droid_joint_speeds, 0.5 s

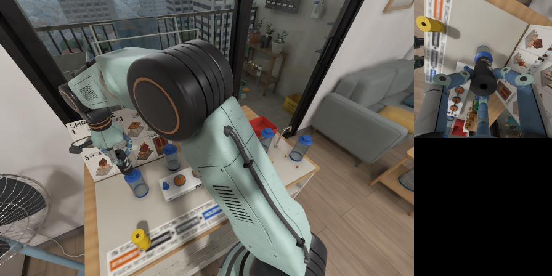R joints -19 27 83 -2 64 38, 521 178 276, 1 1 -100, 95 -32 1, 36, tips 0 -25 146, 24 14 146, -21 13 146. Torso joints 305. Base. Camera 35 161 749, 56 -43 -71, -61 -79 0

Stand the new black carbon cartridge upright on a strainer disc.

[0.40, -0.28, 0.59, 0.04, -0.31, -0.41, 0.85, 0.000, 0.000, 0.000, 0.000, 0.000, 0.000, 0.000, 0.000, 0.000, 0.000, 0.000, 0.000, 0.000]
